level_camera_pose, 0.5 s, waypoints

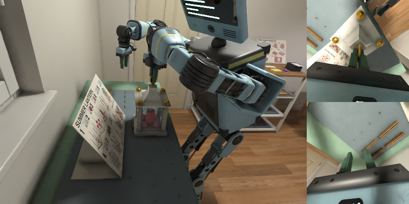R -155 422 1140, 0 100 0, -44 0 -90, 33. L 29 360 812, 0 100 0, 68 0 -73, 5. Base. Camera 1514, 4 51 86, 100 -8 0
R461606535500600500456500410033 L507590453500600500568500427005 B500500500

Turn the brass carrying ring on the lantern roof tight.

R461605535 L507590453500600500477500403000
